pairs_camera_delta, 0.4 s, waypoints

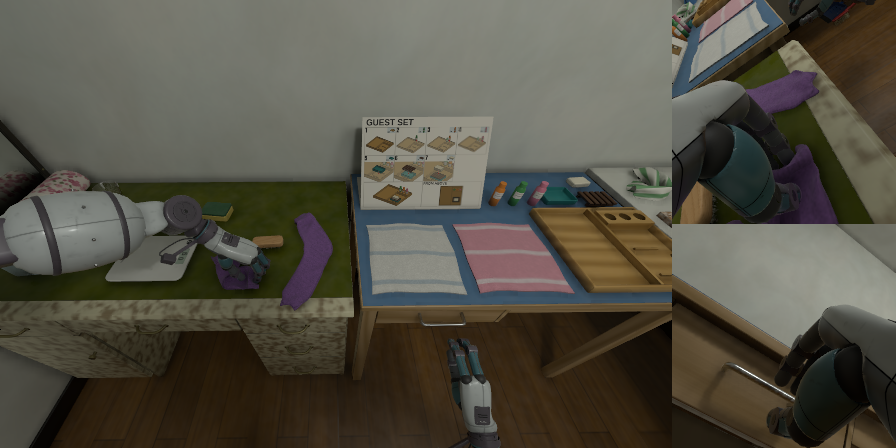R 311 336 704, -1 -53 85, 0 -85 -53, 26, tips 21 35 153, 30 81 154, 5 81 154. L -250 148 763, 1 70 71, -100 2 -1, 22, tips 22 -35 153, 30 -78 155, 6 -78 155. Base. Head 0 46. Camera 1396, 0 -70 -72

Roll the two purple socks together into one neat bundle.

R: position x=+0 y=+0 z=+0 grip=-1 thumb thumb_x=+0 thumb_y=+1 thumb_z=+0 index index_x=+1 index_y=+1 index_z=+0 middle middle_x=+0 middle_y=+2 middle_z=+0 | L: position x=-6 y=+2 z=+2 rotation rx=-0.1 ry=+0.2 rz=-0.3 grip=-14 thumb thumb_x=-1 thumb_y=-7 thumb_z=+0 index index_x=+0 index_y=+9 index_z=+0 middle middle_x=+0 middle_y=+8 middle_z=+0 | base forward=+0 left=+0 turn_left=+0.0
